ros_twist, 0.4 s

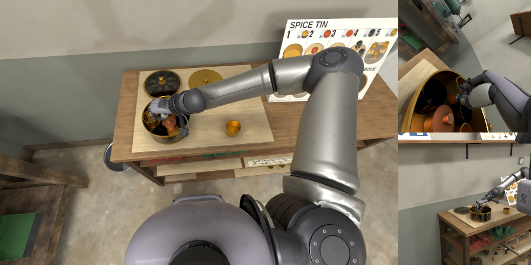R 432 117 87, 14 27 -95, 27 91 30, 0, tips 13 33 104, 20 45 106, 6 46 105, -8 35 47. Base. Head -5 64. Camera 113 -7 593, 44 -4 -90, -9 -100 0

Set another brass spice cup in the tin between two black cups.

twist: {linear: {x: 0.001, y: 0.001, z: -0.058}, angular: {x: 0.00, y: 0.00, z: 0.00}}
gripper: {position: 0.000}
thumb: {thumb_x: 0.000, thumb_y: 0.000, thumb_z: 0.000}
index: {index_x: 0.000, index_y: 0.000, index_z: 0.000}
middle: {middle_x: 0.000, middle_y: 0.000, middle_z: 0.000}
ring: {ring_x: 0.000, ring_y: 0.000, ring_z: 0.000}
cmd_vel: {linear: {x: 0.000, y: 0.000}, angular: {z: 0.000}}
head: {pan: 0.00, tilt: 0.00}
